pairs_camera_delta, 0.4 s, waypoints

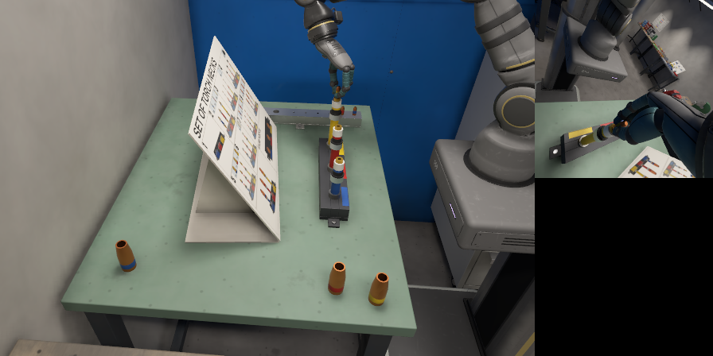R 158 -196 913, 0 76 65, 53 55 -64, 1, tips 13 33 104, 20 46 105, 5 48 105. Base. Camera 627, 0 -77 -64

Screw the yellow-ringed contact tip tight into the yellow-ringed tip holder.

position x=+2 y=-1 z=+0 rotation rx=+0.0 ry=+44.0 rz=+37.5 grip=-1 thumb thumb_x=+1 thumb_y=+9 thumb_z=-3 index index_x=-1 index_y=-4 index_z=-2 middle middle_x=+0 middle_y=-4 middle_z=-2 | base forward=+0 left=+0 turn_left=+0.0
